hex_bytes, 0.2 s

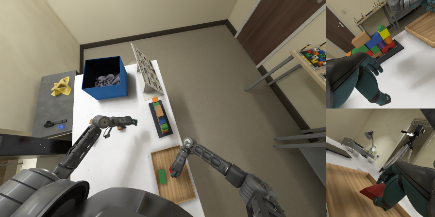R 81 830 -130, -28 82 -50, -46 -57 -68, 31, tips 15 23 124, 24 69 125, 5 70 126, -10 43 55. L -240 789 173, 2 100 0, -94 1 -33, 62, tips 15 -8 125, 24 -85 126, 7 -85 126, -10 -40 66. Base. Head 17 69. Camera 904, 0 93 36, 100 0 0

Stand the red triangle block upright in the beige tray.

7BA7AB7DE7068546EAD367F378C82780C82680D80283C81B8008008008008008008008008005C4800800800800800800800800800800800800800800800800800
